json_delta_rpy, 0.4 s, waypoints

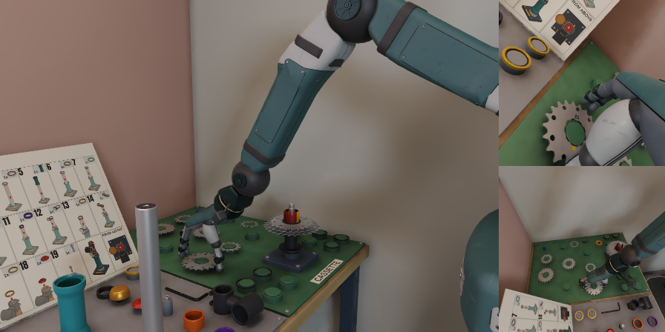R 677 16 20, 6 0 -100, 100 0 6, 94, tips 16 -6 124, 21 103 125, 4 103 125. Base. Camera 91 632 405, 58 -79 -20, -81 -59 -1

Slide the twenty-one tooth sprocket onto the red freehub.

{"arm": {"position": {"x": 0.1, "y": 1.9, "z": -2.7}, "rotation": {"roll": 0.1, "pitch": 2.2, "yaw": -0.1}, "grip": 0.99, "thumb": {"thumb_x": -0.7, "thumb_y": -0.3, "thumb_z": -0.2}, "index": {"index_x": 0.0, "index_y": -2.0, "index_z": 0.0}, "middle": {"middle_x": 0.0, "middle_y": -2.0, "middle_z": 0.0}}, "base": {"forward": 0.1, "left": 0.0, "turn_left": 0.0}}
